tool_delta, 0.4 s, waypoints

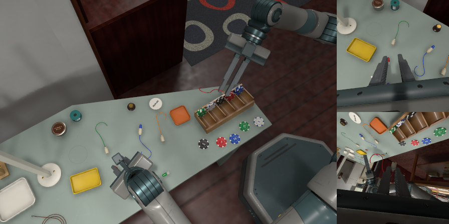R 177 807 389, -42 58 -70, 90 17 -40, 13. L -165 936 179, -41 82 39, 61 -7 79, 29. Camera 1007, 0 93 36, 100 0 0

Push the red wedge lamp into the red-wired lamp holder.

R506521500505516443487 L497482527504501508500
